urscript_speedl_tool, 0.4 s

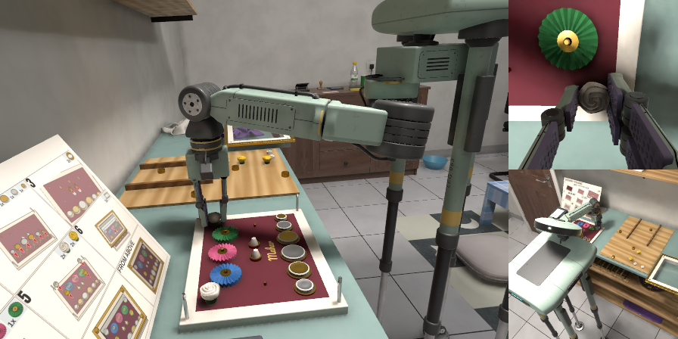R -108 338 642, 0 100 0, -100 0 -9, 28. Base. Camera 383, -2 35 94, 100 5 0

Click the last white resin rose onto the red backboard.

speedl(in_tool([-0.001, 0.000, 0.023, 0.00, 0.00, 0.00]), a=5)
rq_move(254)
set_base([0.000, 0.000, 0.000])
